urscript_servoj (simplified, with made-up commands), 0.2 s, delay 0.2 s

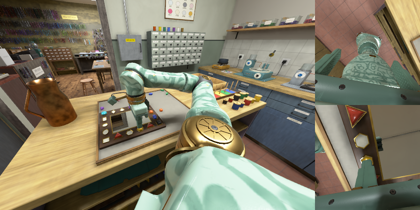R joints 100 91 -78 136 -123 128 -47, 294 -372 1114, 0 0 -100, 74 -67 0, 0. L joints 148 23 -92 87 -95 141 -162, 337 90 1392, 0 0 -100, 0 -100 0, 110. Torso joints 368. Base. Head -68 32. Camera 90 -83 1427, 33 -79 -52, -92 -38 0
right: servoj([1.7535, 1.5831, -1.3564, 2.3659, -2.1516, 2.2289, -0.8200])
right: rq_move(255)
left: servoj([2.5840, 0.4000, -1.5996, 1.5179, -1.6600, 2.4527, -2.8282])
left: rq_move(0)
set_torso([0.368])
set_base([0.000, 0.000, 0.0000])
set_head([-1.1789, 0.5504])

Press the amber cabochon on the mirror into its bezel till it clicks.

right: servoj([1.7142, 1.5980, -1.3856, 2.3733, -2.1515, 2.1514, -0.7888])
right: rq_move(254)
left: servoj([2.5837, 0.3917, -1.6038, 1.5072, -1.6618, 2.4542, -2.8340])
set_base([0.000, 0.000, -0.0002])
set_head([-1.1771, 0.5501])
